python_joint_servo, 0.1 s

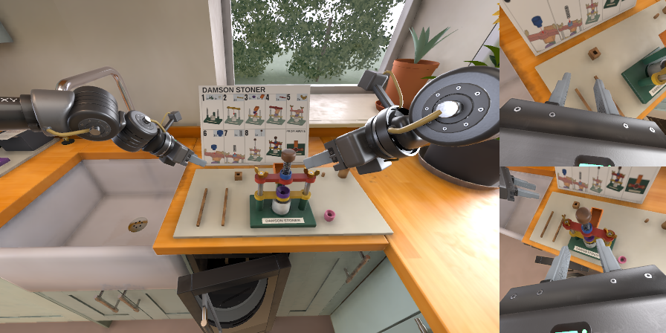R joints 146 40 -102 143 -59 1 -10, 437 -148 296, 60 36 -72, 51 -86 0, 46. L joints 120 39 -120 108 -34 0 -62, 622 164 161, 48 -47 -74, -70 -72 0, 41. Torso joints 848. Base. Camera 136 -1 511, 79 -1 -62, -1 -100 0
right.servo_j([2.541, 0.700, -1.783, 2.492, -1.026, 0.022, -0.174])
right.gripper.move(0.046)
left.servo_j([2.090, 0.687, -2.099, 1.890, -0.599, -0.002, -1.083])
left.gripper.move(0.041)
torso.move(0.848)
base.move(0.000, 0.000, 0.000)

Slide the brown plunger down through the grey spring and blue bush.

right.servo_j([2.549, 0.704, -1.779, 2.496, -1.027, 0.035, -0.171])
left.servo_j([2.091, 0.687, -2.099, 1.891, -0.599, -0.003, -1.083])
